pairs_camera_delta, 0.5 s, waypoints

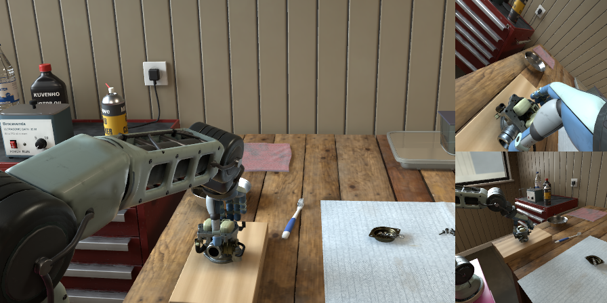R -11 143 1006, 6 94 33, 14 -33 93, 80, tips 13 -7 104, 18 86 105, 3 86 105, -11 86 102, -24 85 87. Camera 561, -5 -94 -33

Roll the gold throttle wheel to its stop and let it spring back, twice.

position x=+18 y=+3 z=-7 rotation rx=+4.9 ry=+5.0 rz=+0.5 grip=+1 thumb thumb_x=+0 thumb_y=+0 thumb_z=+0 index index_x=+0 index_y=+0 index_z=+0 middle middle_x=+0 middle_y=+1 middle_z=+0 ring ring_x=+0 ring_y=+0 ring_z=+0 little little_x=+0 little_y=+0 little_z=+0
